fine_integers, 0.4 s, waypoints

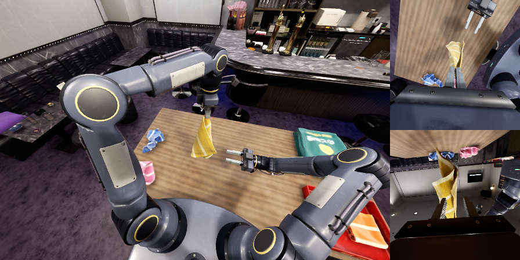R 424 -70 204, -1 100 0, -100 -1 0, 41. L 454 68 443, 0 0 -100, -95 -31 0, 3. Base. Camera 48 18 823, 63 16 -76, 25 -97 0
42398,-6970,20395,-12135,12064,12147,4135,45412,6787,44271,25395,-18421,37,278,0,0,0

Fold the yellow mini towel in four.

42471,-6931,20334,-12147,12019,12193,4135,45403,6801,44251,25512,-18357,-52,466,13,34,0
